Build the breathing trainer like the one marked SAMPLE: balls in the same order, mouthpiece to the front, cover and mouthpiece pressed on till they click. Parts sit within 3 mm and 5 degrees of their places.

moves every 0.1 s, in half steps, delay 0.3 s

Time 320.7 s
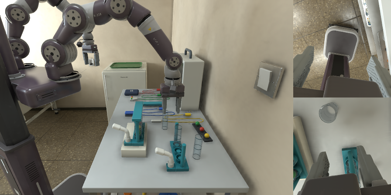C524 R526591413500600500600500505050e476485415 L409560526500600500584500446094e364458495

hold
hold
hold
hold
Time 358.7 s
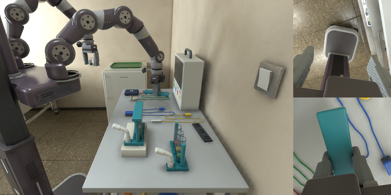C524 R516596475500600501458501409035e471492453 L409560526501600500584500446094e364458494

R514476370498536499500
R506476370498538499500
R498476369498538499500
R490476369497538501500
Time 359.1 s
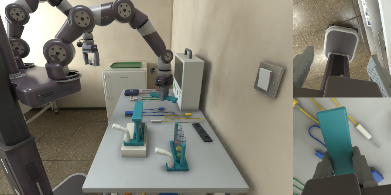C524 R523592448500600501435501424035e475487437 L409560526501600500584500446094e364458494

R481478370497538501500
R474478370498538499500
R466480371498538499500
R461480372497540501500
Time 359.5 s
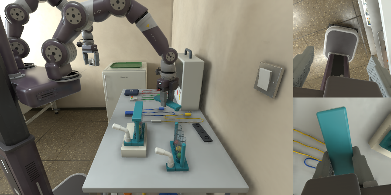C524 R523587420500600501416501445035e474482421 L409560526501600500584500446094e364458494

R463482373497540501500
R466490378497542501500
R474520412497542501500
R482546450497538501500
